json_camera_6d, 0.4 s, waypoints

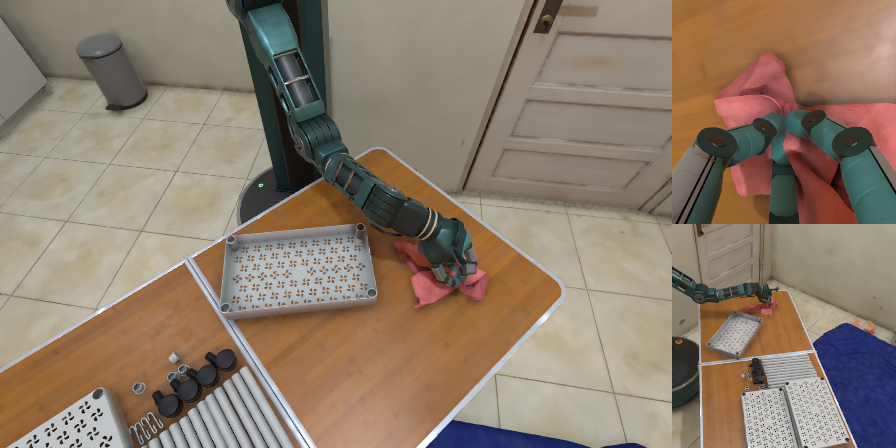R 252 107 753, 44 66 61, -88 19 43, 1, tips 0 -7 154, 9 5 155, -8 4 154. Camera 1394, -3 -59 -81
{"arm": {"position": [0.252, 0.107, 0.753], "rotation": [-0.171, 0.729, -0.663, -0.881, 0.188, 0.434], "gripper": 0.001, "thumb": [0.000, -0.007, 0.154], "index": [0.009, 0.005, 0.155], "middle": [-0.008, 0.004, 0.154]}}

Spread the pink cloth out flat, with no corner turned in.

{"arm": {"position": [0.252, 0.107, 0.753], "rotation": [-0.171, 0.729, -0.663, -0.881, 0.188, 0.434], "gripper": 0.006, "thumb": [0.000, 0.009, 0.145], "index": [-0.012, -0.007, 0.141], "middle": [0.009, -0.006, 0.142]}}
